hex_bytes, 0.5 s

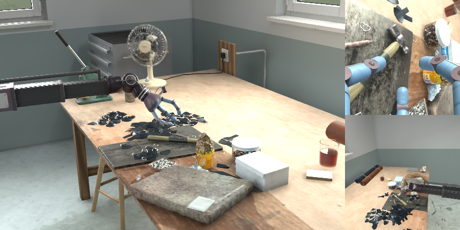R -15 645 1870, 76 60 -24, 3 -40 -91, 52, tips 0 -34 146, 29 17 146, -29 17 146. Camera 1520, -1 32 95, 100 3 0

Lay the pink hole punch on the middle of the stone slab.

80E72A8577676F9A3CB6A8008367F77B67D87F385A7D17F7
